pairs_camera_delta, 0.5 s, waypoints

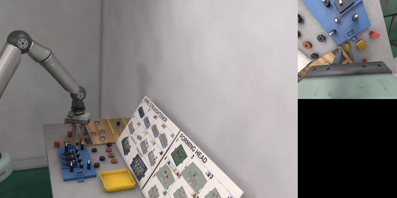R -359 183 1658, -7 94 34, -99 -11 8, 30. Base. Camera 807, 7 -94 -33

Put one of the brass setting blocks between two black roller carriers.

position x=-3 y=+30 z=+10 rotation rx=+0.0 ry=-0.1 rz=+0.0 | base forward=+0 left=+0 turn_left=+0.0
